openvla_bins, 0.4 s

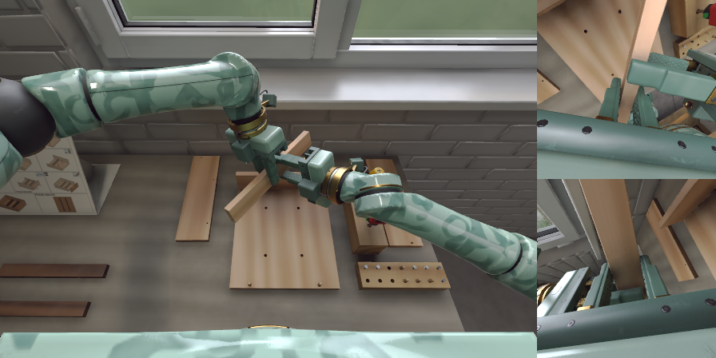R 28 -28 539, -73 -27 62, 27 72 64, 37. L 2 -4 528, 27 72 64, 73 27 -62, 17. Base. Head 0 55. Camera 664, 0 -57 -82

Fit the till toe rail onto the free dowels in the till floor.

128 128 128 128 128 128 136 128 128 128 128 128 128 0 128 128 128 128 128
